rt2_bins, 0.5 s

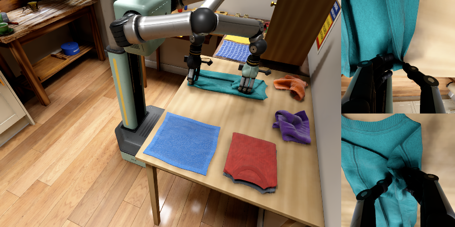R 631 -16 831, -1 2 -100, 9 -100 -2, 26, tips 0 -23 145, 23 18 146, 0 21 147, -23 18 146. L 350 -67 832, 0 -13 -99, 8 -99 13, 21, tips 0 19 144, 23 -18 146, 0 -20 146, -23 -20 147. Base. Camera 614 -1000 1508, -28 66 -70, 92 39 1

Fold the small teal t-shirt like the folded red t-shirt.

0 128 133 128 145 127 127 202 128 128 128 128 128 128 128 128 128 128 128 128 127 131 127 172 129 128 203 128 128 128 128 128 128 128 128 128 128 128 128 128 128 128
